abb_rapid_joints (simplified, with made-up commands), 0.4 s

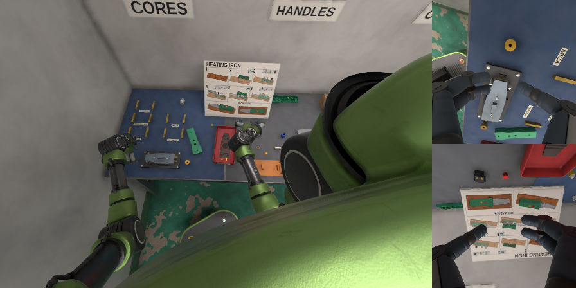R joints 13 -16 103 -63 -62 -36, 477 -430 150, 72 -39 -57, 46 89 -3, 53, tips 0 -36 133, 12 35 134, -12 35 134. L joints -6 14 75 12 -52 161, 614 148 82, -1 0 -100, 93 -36 -1, 40, tips 0 29 130, 12 -28 131, -12 -28 131. Torso joints 750. Base. Head -28 63. Camera 88 -30 945, 39 -21 -89, -48 -88 0
T_ROB_R: MoveAbsJ [12.6,-16.2,103.4,-63.3,-62.2,-35.7], v10, fine, tool0;
T_ROB_R: g_MoveTo 53.4;
T_ROB_R: Set_thumb [0.0,-35.7,132.9];
T_ROB_R: Set_index [11.5,34.7,133.8];
T_ROB_R: Set_middle [-11.5,34.8,133.9];
T_ROB_L: MoveAbsJ [-5.8,14.3,75.3,12.4,-51.9,160.6], v10, fine, tool0;
T_ROB_L: g_MoveTo 40.0;
T_ROB_L: Set_thumb [0.0,29.0,129.7];
T_ROB_L: Set_index [11.5,-28.5,131.2];
T_ROB_L: Set_middle [-11.5,-27.7,130.8];
Set_torso [750.3];
Set_base [0.0,0.0,0.0];
Set_head [-28.5,63.2];

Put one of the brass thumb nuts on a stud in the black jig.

T_ROB_R: g_MoveTo 53.5;
T_ROB_R: Set_thumb [0.0,-36.3,132.7];
T_ROB_R: Set_index [11.5,34.2,133.6];
T_ROB_R: Set_middle [-11.5,35.0,133.1];
T_ROB_L: MoveAbsJ [-2.1,17.4,69.9,13.3,-49.9,159.0], v100, fine, tool0;
T_ROB_L: g_MoveTo 33.2;
T_ROB_L: Set_thumb [0.0,24.9,129.0];
T_ROB_L: Set_index [11.5,-24.7,130.4];
T_ROB_L: Set_middle [-11.5,-23.7,129.9];
